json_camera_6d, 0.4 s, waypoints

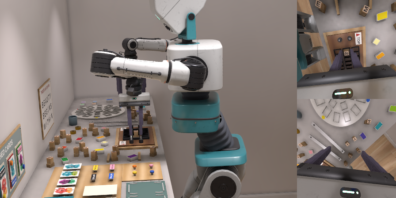R -82 -17 2253, 4 97 22, 81 -16 56, 128. L -54 140 1901, 4 97 23, -100 5 -3, 31. Base. Camera 1422, -4 -97 -22
{"right": {"position": [-0.082, -0.017, 2.253], "rotation": [-0.586, -0.159, 0.795, 0.809, -0.160, 0.565], "gripper": 0.128}, "left": {"position": [-0.054, 0.140, 1.901], "rotation": [0.042, 0.228, -0.973, -0.998, 0.048, -0.032], "gripper": 0.031}, "base": [0.000, 0.000, 0.000]}

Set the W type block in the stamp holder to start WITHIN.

{"right": {"position": [-0.082, -0.017, 2.253], "rotation": [-0.586, -0.159, 0.795, 0.809, -0.160, 0.565], "gripper": 0.128}, "left": {"position": [-0.056, 0.116, 1.891], "rotation": [0.043, 0.229, -0.973, -0.998, 0.049, -0.032], "gripper": 0.031}, "base": [0.000, 0.000, 0.000]}
